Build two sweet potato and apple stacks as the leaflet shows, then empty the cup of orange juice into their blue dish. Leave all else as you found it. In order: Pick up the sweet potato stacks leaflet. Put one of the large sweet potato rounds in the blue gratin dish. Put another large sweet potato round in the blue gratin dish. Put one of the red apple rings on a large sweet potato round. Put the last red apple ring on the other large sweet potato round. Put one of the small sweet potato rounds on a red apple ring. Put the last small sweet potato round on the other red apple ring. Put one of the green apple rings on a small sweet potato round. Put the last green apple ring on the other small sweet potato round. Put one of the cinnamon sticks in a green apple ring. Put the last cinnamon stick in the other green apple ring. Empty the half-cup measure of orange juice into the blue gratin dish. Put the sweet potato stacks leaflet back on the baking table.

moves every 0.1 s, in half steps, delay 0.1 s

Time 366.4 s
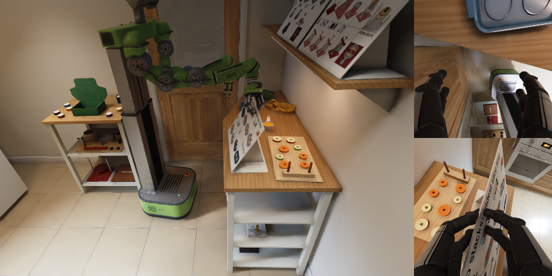C534 R562637520502579439404484477000t518493646i518508646m482509646r482494646e484598558 L538671674500600500481500402126t518574647i518426647m482426647r482574647e463623661

R453478503492520502500t500515492r500522488
R448480503492522502500
R448482503493522503500
R451482504494522505500
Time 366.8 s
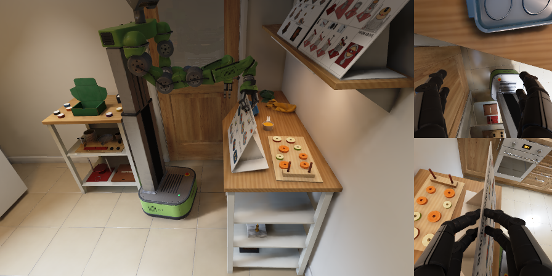C534 R553633521492576435402483491000t518494645i518508646m482509646r482495645e481597560 L538671674500600500481500402126t518574647i518426647m482426647r482574647e463623661

R456480501495520503500
R469464500496514502500e496476502
R479452497e504476498 L497498499500502500500t500497500i500503500m500503500r500497500
R482460482498506501500t500513494m500477488r500520489e503482492 L498496501500508500500t500492500i500509500m500509500r500491500
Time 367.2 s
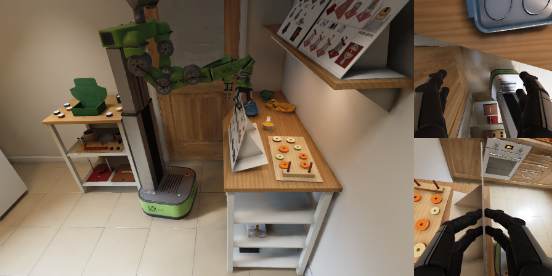C534 R544628521482573434402480504000t518495645i518508646m482509646r482496645e478594560 L538671674500600500481500402126t518574647i518426647m482426647r482574647e463623661

R479484461498508501500 L500494504500516500500t500488500i500512500m500512500r500488500
R472496438500510500500 L501492506500522500500t500489500i500511500m500511500r500489500
R464498422501510502500 L501492506500524500500t500492500i500511500m500511500r500489500
R456498413501512502500e495500476 L500492504500526500500t500494500i500511500m500511500r500489500e508508503
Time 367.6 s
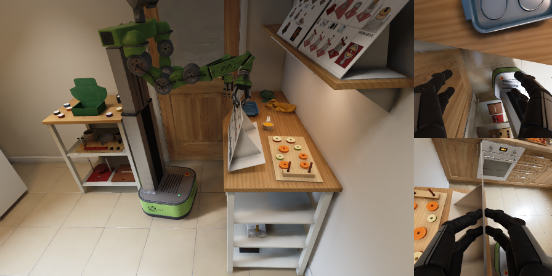C534 R540624514479573435402480510000t518495645i518508646m482509646r482496645e477592556 L539670675500600500471500404108t518562647i518438647m482438647r482562647e464623661

R450496411500514500500i500477487m500477487r500519489 L500492504499526498500t500495500i500511500m500511500r500489500
R444498412499514498500 L501492506500524500500t500495500i500511500m500511500r500489500
R443496414499514498500 L501490506500524500500t500493500i500511500m500511500r500489500
R440498418498514501500 L501492506500526500500t500492500i500511500m500511500r500489500
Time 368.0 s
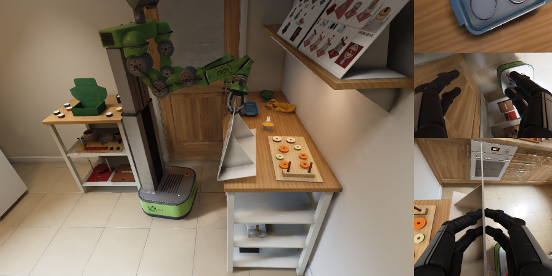C534 R531624496473573437404480519000t518495645i518508646m482509646r482496645e473594547 L539669676500600500454500411088t518555647i518450647m482450647r482550647e465624662

R438496421498514501500 L502492508502526499500t500491500i500510500m500510500r500490500
R435498425500516500500 L502492508502526499500t500491500i500505500m500505500r500495500
R433496426500516500500 L501492506500524500500t500491500i500504500m500504500r500496500
R428498428499514503500 L501494506500524500500t500492500
